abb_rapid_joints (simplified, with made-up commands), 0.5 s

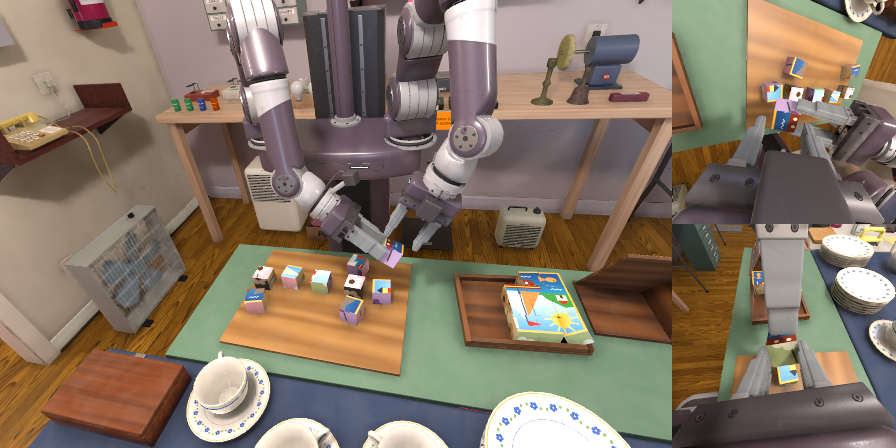R joints -29 22 44 98 116 45 3, 373 143 909, 12 79 -60, 98 0 20, 38. L joints 18 26 7 123 42 41 -59, 374 190 940, 1 -46 -89, -9 -89 45, 51. Torso joints 690. Base. Camera 894 202 1357, -78 -22 -59, -20 98 -9
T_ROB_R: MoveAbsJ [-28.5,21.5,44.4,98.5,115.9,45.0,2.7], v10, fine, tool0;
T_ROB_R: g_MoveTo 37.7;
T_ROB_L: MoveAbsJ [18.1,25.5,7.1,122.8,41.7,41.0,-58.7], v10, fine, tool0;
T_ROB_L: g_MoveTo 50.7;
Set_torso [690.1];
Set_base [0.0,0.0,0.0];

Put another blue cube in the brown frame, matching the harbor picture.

T_ROB_R: MoveAbsJ [-28.4,21.7,44.2,98.4,115.6,45.2,3.2], v10, fine, tool0;
T_ROB_R: g_MoveTo 0.0;
T_ROB_L: MoveAbsJ [17.2,26.5,8.6,122.8,44.8,39.1,-61.6], v30, fine, tool0;
Set_base [0.0,-0.1,0.0];
